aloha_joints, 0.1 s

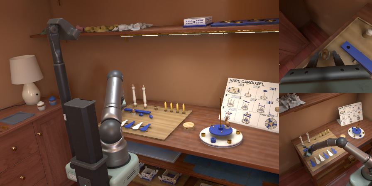R joints -29 57 7 74 26 15 -43, 662 448 814, 39 47 -79, 77 -63 0, 48. Torso joints 469. Camera -850 -786 1594, 79 53 -32, 52 -85 -10
[-0.499, 0.991, 0.118, 1.293, 0.459, 0.262, -0.759, 0.43, 0.469]

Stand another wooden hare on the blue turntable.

[-0.502, 1.001, 0.116, 1.283, 0.459, 0.261, -0.757, 0.43, 0.469]
